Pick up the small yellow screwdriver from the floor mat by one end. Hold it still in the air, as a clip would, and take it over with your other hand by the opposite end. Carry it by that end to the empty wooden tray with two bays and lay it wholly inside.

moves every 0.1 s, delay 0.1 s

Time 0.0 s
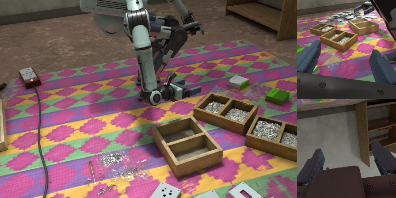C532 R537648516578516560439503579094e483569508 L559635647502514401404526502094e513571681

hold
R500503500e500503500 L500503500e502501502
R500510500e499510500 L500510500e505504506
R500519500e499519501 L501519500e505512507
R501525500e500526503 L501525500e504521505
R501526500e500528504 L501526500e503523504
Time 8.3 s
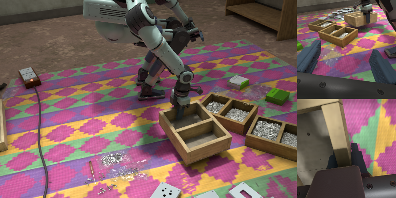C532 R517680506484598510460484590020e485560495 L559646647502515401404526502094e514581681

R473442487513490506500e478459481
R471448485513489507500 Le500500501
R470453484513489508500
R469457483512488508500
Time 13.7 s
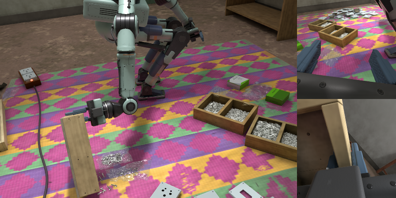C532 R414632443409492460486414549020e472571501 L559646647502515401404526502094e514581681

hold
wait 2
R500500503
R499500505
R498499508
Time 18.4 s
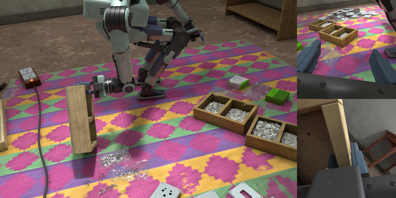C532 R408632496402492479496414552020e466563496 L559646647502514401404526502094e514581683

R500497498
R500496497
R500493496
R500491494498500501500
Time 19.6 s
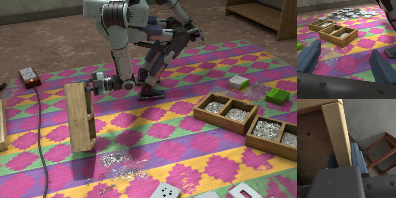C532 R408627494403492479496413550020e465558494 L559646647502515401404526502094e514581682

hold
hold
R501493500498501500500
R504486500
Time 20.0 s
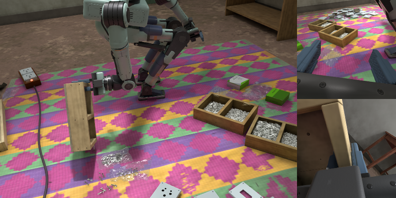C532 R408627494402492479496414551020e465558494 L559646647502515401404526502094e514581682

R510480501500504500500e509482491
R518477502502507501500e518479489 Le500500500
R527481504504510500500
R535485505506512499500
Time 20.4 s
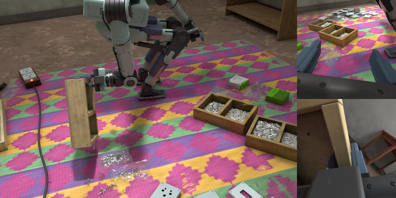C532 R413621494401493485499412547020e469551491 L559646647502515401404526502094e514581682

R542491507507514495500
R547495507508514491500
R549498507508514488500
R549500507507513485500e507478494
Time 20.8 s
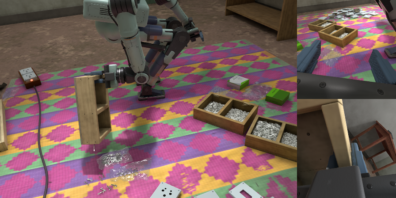C532 R427619497400502501498407538020e474544488 L559646647502515401404526502094e514581682

R548502507505512484500e504479495
R547504506504512483500e501481496
R545507505502512482500
R545509506501512481500
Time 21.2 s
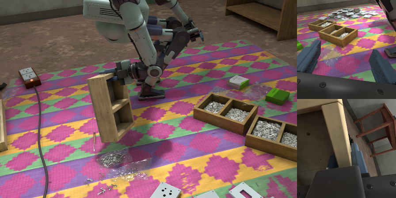C532 R443621499403520515486406532020e475538487 L559646647502515401404526502094e514582681

R544512505499512481500
R543514505498511481500
R543516505497511481500
R542518505496511480500e493497500
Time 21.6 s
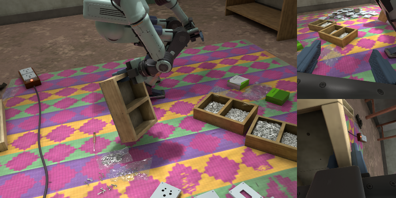C532 R457625501412540527471411535020e475535486 L559646647502515401404526502094e514582681

R542520504495512480500 Le501498502
R542522504494512480500
R541523503493512481500
R541525503492512481500
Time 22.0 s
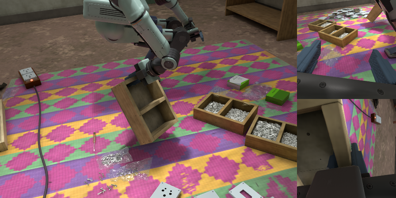C532 R470633502427558536458421544020e473535486 L559646647502515401404526502094e514581681

R540527503491512482500
R540528502489512482500
R540529501488512482500
R540530501487512483500
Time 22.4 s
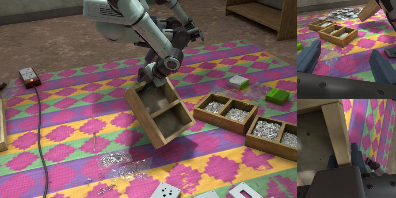C532 R483642503444574538452434557020e472538487 L559646647502515401404526502094e514581682

R539532500486512483500
R538533500485512484500e496516504
R538534499484512485500e497518504 Le500500501
R537534499483512486500e501519505
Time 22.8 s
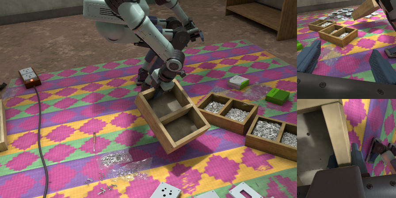C532 R495653504462586533452451573020e471543488 L559646647502515401404526502094e514582681

R536536498482511487500e507519505 Le501498503
R535539498481511487500e511521506
R533544498481510488500e515526509
R532549498480510489500 Le501499502
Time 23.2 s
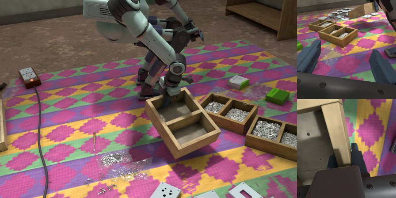C532 R506667503476595520457471586020e475551490 L559646647502515401404526502094e514582681

R529554497480509490500
R525556496481507491500
R519554496483505492500
R513550496484503493500
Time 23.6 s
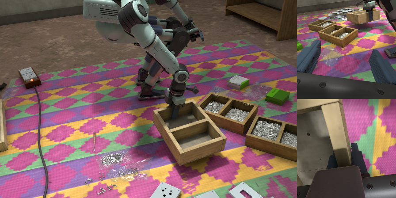C532 R514685503486599505464490593020e482564497 L559646646502514401404526502094e514581682

R507542496487501495500
R503535497
R501525497
R500519497498500499526
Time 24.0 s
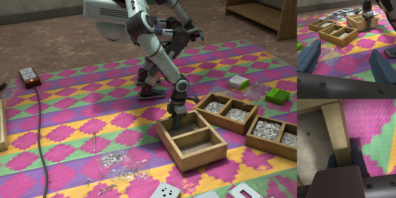C532 R516698503489599498465498594020e486574504 L559646647502515401404526502094e514581682

R500511496
hold
hold
hold
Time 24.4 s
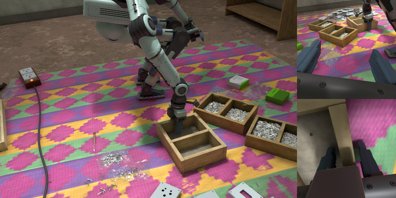C532 R516701502489599497466499594046e487576506 L559646647502514401404526502094e514581682

hold
R500494501e494496496
R500485501
R500472500
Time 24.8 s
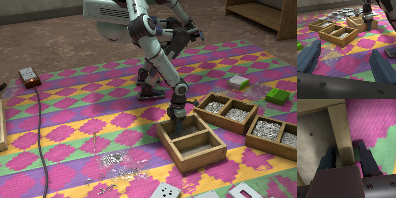C532 R516699502490599497465500594046e486575505 L559646647502514401404526502094e514581682

R500462499
R499451498500499500500
R494444495501498500500e479455471
R480446486502492498500 Le499502497
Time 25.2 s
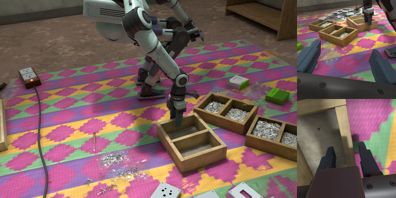C532 R516685502490599496465500594046e481564497 L559646647502514401404526502094e514581682

R464454477503486497497
R448467470503480496500
R438479468502476496500e458459489
R432489471501474495500e457468495 Le500500500
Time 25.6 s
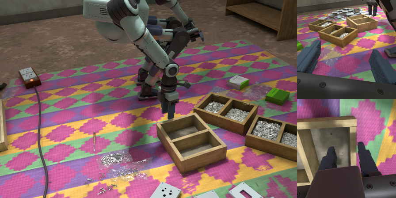C532 R502672493495600497448499585043e469548490 L559646647502515401404526502094e514581681

R428495474500472495500e458475500
R426499481498471495500 Le501498502
R425501485497470496497
R424504492495470496500
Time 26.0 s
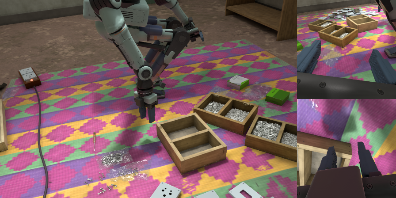C532 R478671486501600495424504564040e454542491 L559646647502515401404526502094e514581681

R424506498494470497500
R424509504493470499500
R427511508492471501497
R437511511492475502500e455509530
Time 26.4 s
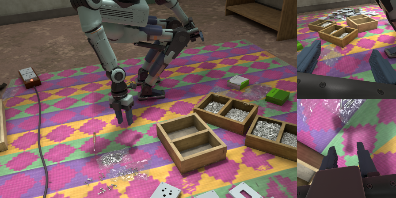C532 R454674486506599489407509535037e436542499 L559646647502514401404526502094e514581682

R448510512493479502500e472508521
R457510512494483502500e486507512
R458511513494484503500e492509509
R453515519493482504500e493515511
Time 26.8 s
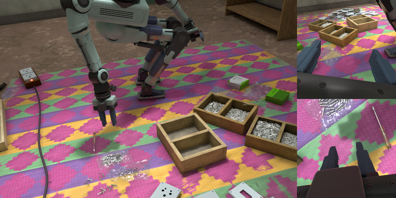C532 R438677490506598483401509514037e428545505 L559646647502514401404526502094e514581682

R448521524493480505497e493522515
R449528528493479506500e496531518
R454532527494481506500e503538517
R465534523496487505500e510542516
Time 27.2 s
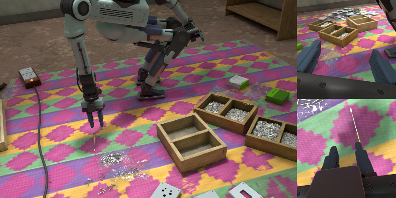C532 R421685498504597477400502492034e426554510 L559646647502514401404526502094e514581681

R475534517497492503500e515542514 Le501498502
R485530510e517537512
R492524505e517530509
Re512518504
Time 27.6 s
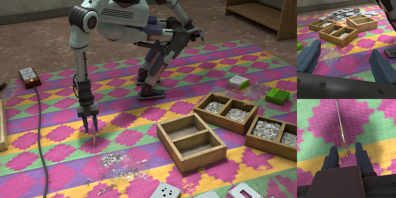C532 R415695502504597474401500484034e431566514 L559646647502514401404526502094e514581682

R499507500
hold
hold
hold
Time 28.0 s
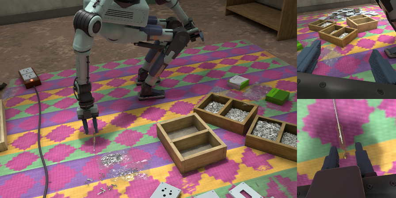C532 R414697502504597474401500485034e433568515 L559646647502514401404526502094e514581682

hold
R502502500
R503504500
R505506500e508507500
R505506500e510508499
R505506500500499500500e510508499
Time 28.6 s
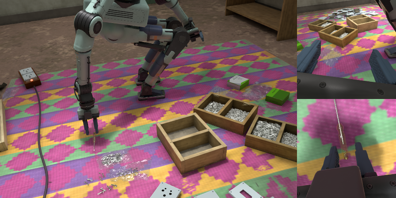C532 R415698502504597474401500485034e435570515 L559646647502515401404526502094e514581681

R504506499e509508500
R502506500e508508501
R501506500e508508502
R500506500e509509502
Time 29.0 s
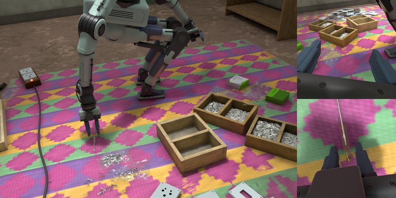C532 R417700502504597474401500484034e438573515 L559646647502514401404526502094e514581682

R500506500
R500507500
R500506499
R500506500
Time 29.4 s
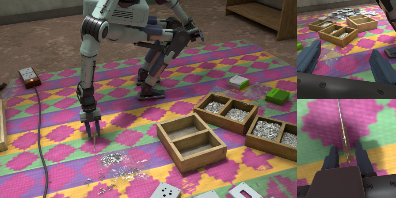C532 R417702502504597474401500484034e439575516 L559646647502514401404526502094e514581682

R500506500
R500500500
hold
hold
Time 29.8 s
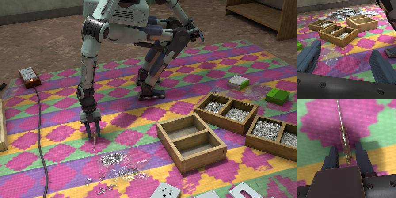C532 R417703502504597474401500484034e439576517 L559646647502514401404526502094e514581682

hold
hold
hold
R500500500500500500466
hold
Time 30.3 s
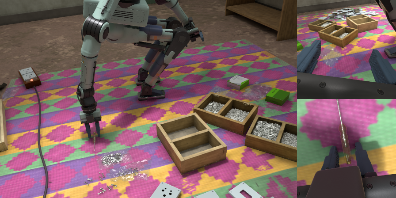C532 R417703502504597474401500484033e439576516 L559646647502514401404526502094e514581682

hold
R500500501
hold
hold
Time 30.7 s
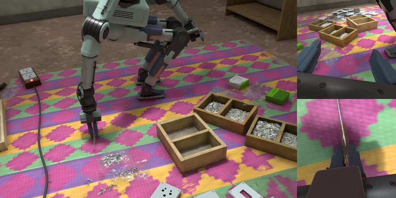C532 R417703502504597474401500484012e439576516 L559646647502514401404526502094e514581682

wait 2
R500493500
R501486499
R504475494
R509467488
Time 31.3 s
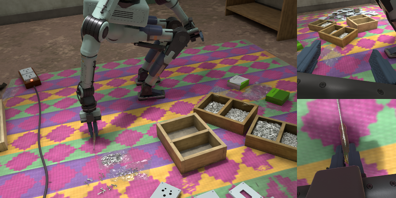C532 R417700502504597474401500484012e439572513 L559646647502514401404526502094e514581682

R518460478500497500500
R528457469499492501500
R539457460498484502500
R547458456497478503500
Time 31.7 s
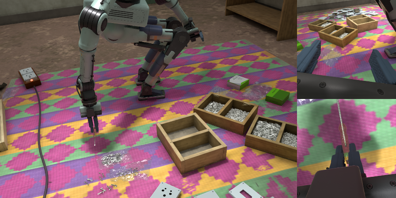C532 R423688495504596474402499479012e445559501 L559646647502514401404526502094e514581682

R554461455495473504500
R559464456494470504500
R564467459494468504500
R567469462494467504500
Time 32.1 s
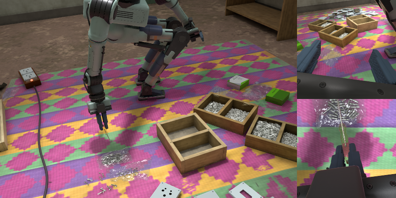C532 R440675480509595471413493451012e461547491 L559646647502515401404526502094e514581682

R571471467493466504500
R573473472492465504500
R575475477492465503500
R575476481492465503500
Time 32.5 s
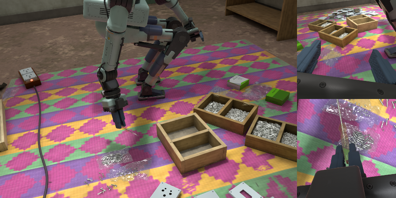C532 R463666470516594468438485423012e480539487 L559646647502515401404526502094e514581682

R575478486492465503500
R574479491491465503500
R574480496491465502500e545483509
R573481500491465502500
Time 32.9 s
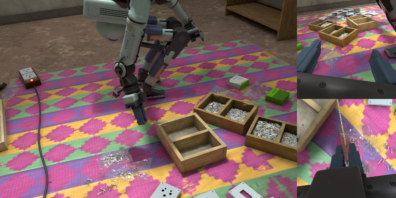C532 R487659465526591468473475407012e497533489 L559646647502515401404526502094e514581682

R573482504491465501500
R572483508490465501500
R571483512490465500500
R570484517490465500500
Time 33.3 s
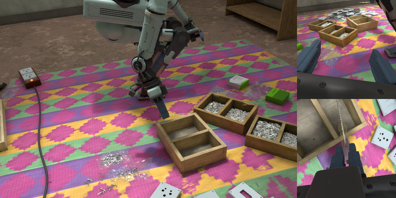C532 R510653467536588471510465407012e511529494 L559646647502514401404526502094e514581681

R568484520490465500500
R567485524489465499500
R566485528489466499500
R565486532489466498500
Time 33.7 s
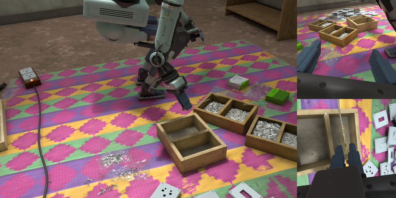C532 R532648473547585477545455423012e522525500 L559646647502514401404526502094e514581681

R564486535489466498500
R562486538490465497500 L501500499e502495505
R559487541490466496500 L503497496501499502500e510481519
R557487543490466496500 L506494493502498503492e516468528
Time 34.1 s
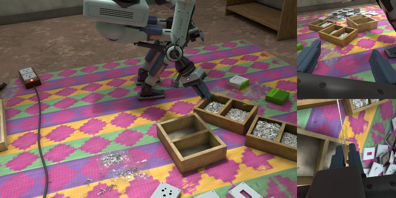C532 R553643484556582487568446451012e532522508 L559646646502515401404526502094e515580683

R554487547489467495500 L510490489505496507500e520456534
R553487551489466495500 L512488486507493510490e521452533
R551487556490466494500 L513487484509491513500
R550487559490466493500 L513487483509490515493
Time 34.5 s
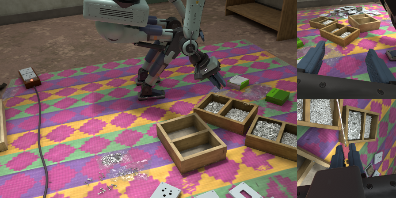C532 R571639500562578500577438486012e540520517 L562643643506520402402519498079e521566693

R547487563490466492500 L512487483509489515500
R544488566490466492500 L513488483509488516492
R541488570490466492500 L513488484509488515500
R537488573491467491500 L513489485509487515493
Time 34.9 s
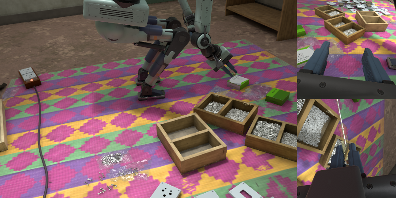C532 R586635520566574516570433522012e546518527 L567639637513531406401503487064e526552698

R533488577492467490500 L512490485508487515500
R530488579492468490500 L512490486508486515492
R526489581493469490500 L512490486507486514500
R521489582493470490500 L513490486507485514493
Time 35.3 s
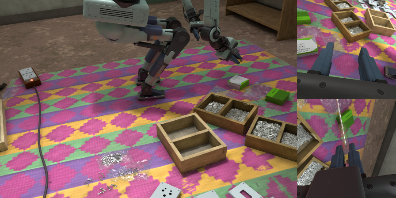C532 R596632541564570531552430548012e550517535 L570636633520541411404490474049e529545699

R516490582494471490500 L513490485507485513500
R512490583495472489500 L513490484507485513492
R507490581496474490500 L514491484506484513500
R503490579496476490500 L514491483506484513500
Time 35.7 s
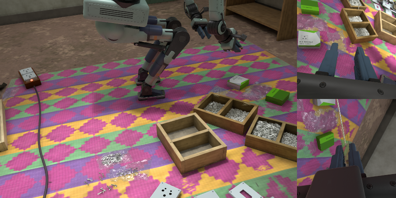C532 R602628568559566547525430567012e554516547 L575633628527552419412479457034e531537699

R500492570497481493500 L515492481505484511500
R498493561498487495500 L514494480505485510500
R497495548499493497500 L512498482504489508500
R497496537 L510501485502493505500
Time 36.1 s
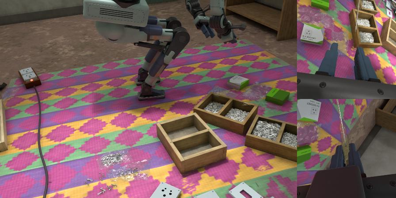C532 R602625594552562558501431573012e556515560 L580630622534561429426470439034e531536699

R497498523 L506502489
R498499512 L504501494501498501500
R499500504
hold
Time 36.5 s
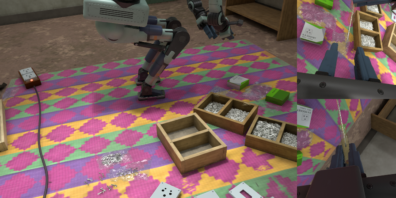C532 R602625601552562559499431573012e556515563 L582631618535564431430469435034e530538699

hold
hold
L502503497
L503506493
L506510489
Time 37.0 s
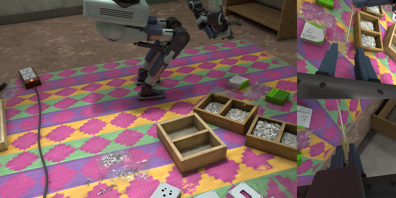C532 R602625601552562559499431573012e556515563 L582631618535564432431469435034e531539698

L507513486
L508514485
L508513486
L506511488
